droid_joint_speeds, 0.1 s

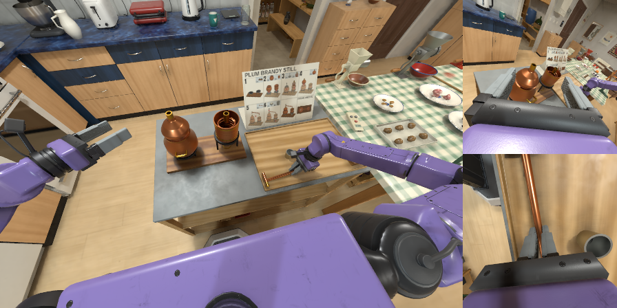R joints 107 90 42 112 76 68 -97, 367 -382 782, -2 26 -97, 100 9 0, 13. L joints 138 111 49 139 101 33 -20, 462 229 1130, 69 -70 -19, -65 -72 24, 94. Torso joints 747. Base. Camera 118 -16 1449, 52 -12 -84, -23 -97 0

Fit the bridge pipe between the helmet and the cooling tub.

[0.18, 0.18, 0.19, 0.12, -0.07, 0.56, -0.10, 1.00, 0.00, 0.02, 0.01, 0.00, 0.00, 0.01, -0.02, 0.00, 0.000, 0.000, 0.000, 0.00]
